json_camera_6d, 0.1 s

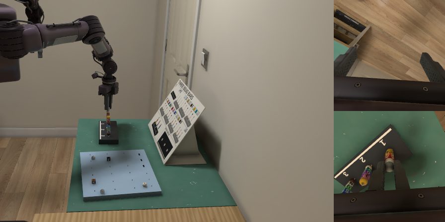R -291 -20 1777, -9 93 36, 41 -30 86, 15. L -679 -301 1858, -8 93 36, -61 -33 72, 110. Base. Camera 764, 8 -93 -36
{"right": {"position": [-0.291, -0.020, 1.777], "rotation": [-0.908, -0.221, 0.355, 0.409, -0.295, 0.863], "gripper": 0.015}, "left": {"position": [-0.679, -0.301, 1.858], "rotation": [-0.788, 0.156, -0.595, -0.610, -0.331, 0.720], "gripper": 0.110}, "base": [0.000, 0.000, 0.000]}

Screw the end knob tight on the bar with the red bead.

{"right": {"position": [-0.291, -0.019, 1.777], "rotation": [-0.628, -0.330, 0.705, 0.774, -0.164, 0.612], "gripper": 0.009}, "left": {"position": [-0.679, -0.301, 1.858], "rotation": [-0.788, 0.157, -0.595, -0.610, -0.332, 0.720], "gripper": 0.110}, "base": [0.000, 0.000, 0.000]}
